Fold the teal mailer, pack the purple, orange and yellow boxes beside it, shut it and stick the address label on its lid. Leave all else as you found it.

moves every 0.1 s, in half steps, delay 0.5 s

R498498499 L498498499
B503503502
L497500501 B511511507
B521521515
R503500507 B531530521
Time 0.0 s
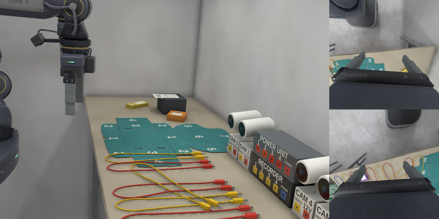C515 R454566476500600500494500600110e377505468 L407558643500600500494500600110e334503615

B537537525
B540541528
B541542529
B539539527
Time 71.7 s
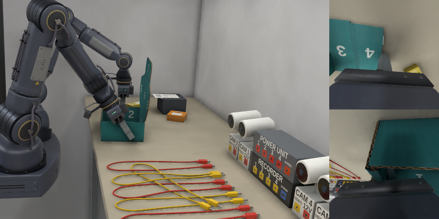C515 R482618580558582497487513598017e422515532 L462621675499600502486498599000e395523671

L502476475
L505474472
L504474469
L505476465
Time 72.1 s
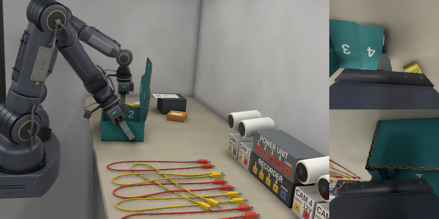C515 R482618580558582497487513598017e422515533 L462617673499600502487498599000e393522671

L506486473
L508518520
L513552567
L529562561e544528532
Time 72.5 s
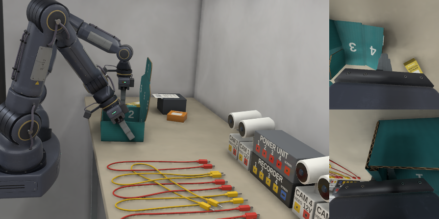C515 R482618580558582497487513598017e422515533 L463611670499600501487499599000e391521669

L541554528e551530528
L530532506
hold
hold
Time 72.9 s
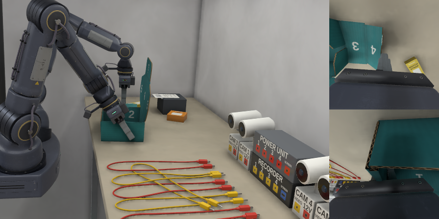C515 R482618580558582497487513598017e422515533 L464614675499600500487500599000e394522671

hold
hold
hold
hold
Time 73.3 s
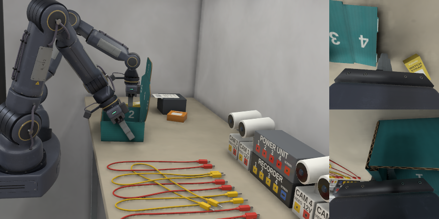C515 R482618580558582497487513598017e422515533 L470622678499600500487500599000e402526674

L498498499
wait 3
L504500483
L507498471499500497500
L501476470491500492500
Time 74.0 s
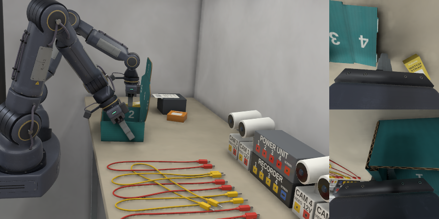C515 R482618580558582497487513598017e422515533 L470621679500600500487500599000e401526674

L498448467481500482500
L507428451475498473500
L516416438475498469500
L517412425482496466500
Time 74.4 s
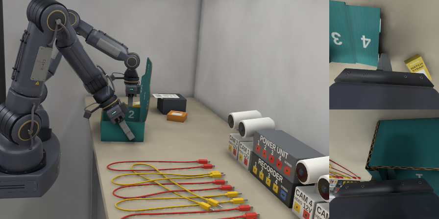C515 R482618580558582497487513598017e422515533 L471621676500600500487500599000e401526674

L512420414490494469500
L509436405499494470500
L509456405507494471500
L510480410520494475500
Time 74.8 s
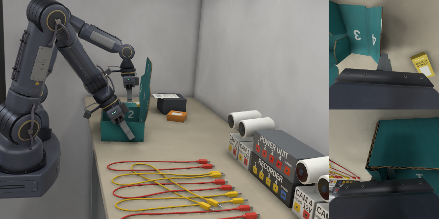C515 R482618580558581498486513598017e422515533 L472607667518597484487518598000e389521672

L511494413529494476500
L511506420532496474500
L509514434531498475500
L505510460519500486500
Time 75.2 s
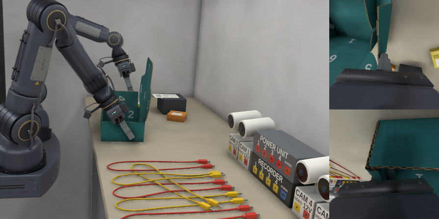C515 R482618580558581498486513598017e422515533 L474593648541590484488522597000e376517665

L503504485506500495500
hold
hold
L501508496502498501510
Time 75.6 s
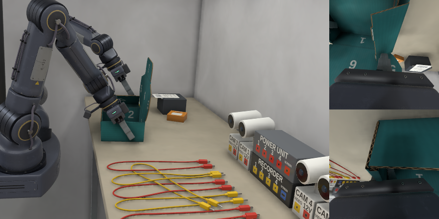C515 R482618580558581498486513598017e422515533 L476593631558581506487502599000e379516663

L498514492502498501530
L496512502
L494506515499500502540
L494504523499500502540
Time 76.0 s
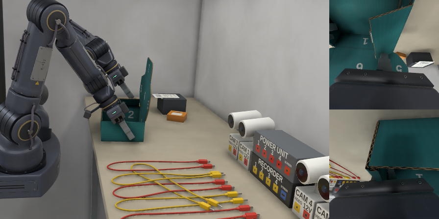C515 R482618580558581498486513598017e422515533 L476593629560580508487500599000e380516663

L496506519500500500540
L498514513500500500535
L500520507500500500525
L500528500502500501500
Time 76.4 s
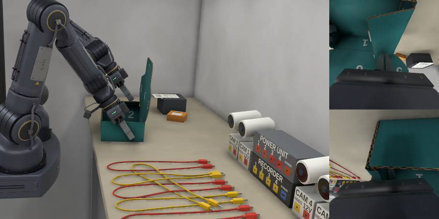C515 R482618580558581498486513598017e422515533 L476595629560580509486499599017e381516663

L499536497503500502495
L501540496506500502500
L501542496509500501486
L501540498513500502500
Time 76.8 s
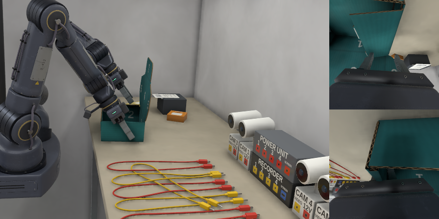C515 R482618580558581498486513598017e422515533 L475598633560580509486500599071e380516663

L500536500513500502479
L498530506511500502500
L497526508509500501493
L499520509506500502500
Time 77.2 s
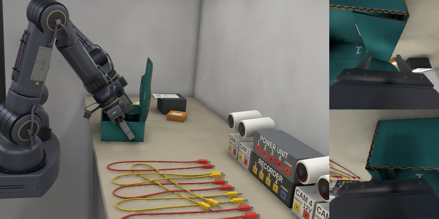C515 R482618580558581498486513598017e422515533 L475606632559580512486495599071e387517662

L499516504502500501490
L499510509500500500490
L497506508500500500480
L498506511
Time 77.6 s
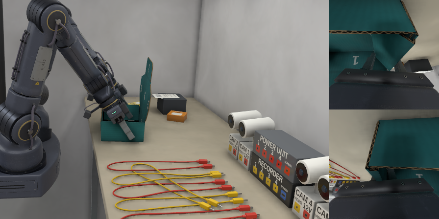C515 R482618580558581498486513598017e422515533 L475613633558579519486487598044e394518661

L499506504
hold
L500508500
L500512500503500502496
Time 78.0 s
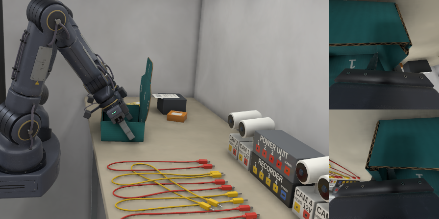C515 R482618580558581498486513598017e422515533 L475614636558579519486486598025e394518661

L500516500
L500516500
hold
hold
